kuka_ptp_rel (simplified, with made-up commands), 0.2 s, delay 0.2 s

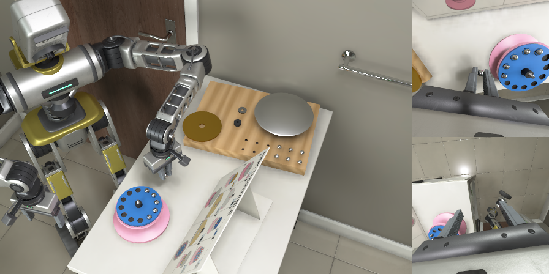R joints 127 42 -125 102 -65 78 96, 443 -210 173, 0 0 -100, -74 -68 0, 82. L joints 103 39 -102 99 99 -85 67, 457 163 116, 0 0 -100, 15 -99 0, 14. Torso joints 405. Base. Camera 1226 -179 1307, -53 34 -77, 55 84 -1

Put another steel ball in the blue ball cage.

R: PTP_REL {A1 -0.01, A2 -0.11, A3 0.04, A4 -0.12, A5 0.07, A6 0.07, A7 -0.02}
L: PTP_REL {A1 -0.70, A2 -4.98, A3 0.54, A4 -1.18, A5 -0.08, A6 0.25, A7 4.11}
L: GRIP(9.6)
